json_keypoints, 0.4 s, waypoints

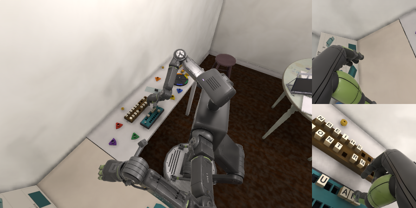R 434 -118 81, 5 -1 -100, 96 -27 5, 15, tips 15 26 125, 15 68 126, 7 44 69, -10 40 61, -21 39 56. L 349 491 380, 0 0 -100, -100 0 0, 96, tips 15 12 123, 21 -106 124, 4 -106 125, -13 -107 122, -28 -104 102. Base. Camera 131 643 1087, 21 -60 -77, -94 -33 0
{"right": {"points": [428.6, -116.7, 201.3, 417.4, -113.4, 80.5, 451.5, -122.8, 82.3], "thumb": [15.1, 25.5, 124.8], "index": [15.1, 68.2, 125.6], "middle": [6.7, 43.8, 69.0], "ring": [-10.1, 40.4, 61.2], "little": [-21.3, 38.9, 55.5]}, "left": {"points": [348.8, 491.5, 500.0, 290.7, 491.3, 380.0, 406.7, 491.3, 380.0], "thumb": [15.0, 12.0, 123.1], "index": [21.1, -105.7, 124.2], "middle": [4.0, -106.2, 125.3], "ring": [-12.6, -106.9, 121.5], "little": [-28.2, -104.4, 102.2]}, "base": [0.0, 0.0, 0.000]}

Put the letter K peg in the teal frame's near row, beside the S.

{"right": {"points": [528.2, -123.5, 196.9, 515.8, -120.1, 76.3, 550.2, -129.5, 77.8], "thumb": [15.3, 25.7, 124.8], "index": [14.9, 67.4, 125.5], "middle": [5.7, 43.8, 73.8], "ring": [-10.1, 40.4, 64.9], "little": [-21.3, 38.9, 57.5]}, "left": {"points": [349.5, 491.3, 499.8, 291.5, 491.2, 379.8, 407.5, 491.2, 379.8]}, "base": [-0.1, 0.0, 0.000]}
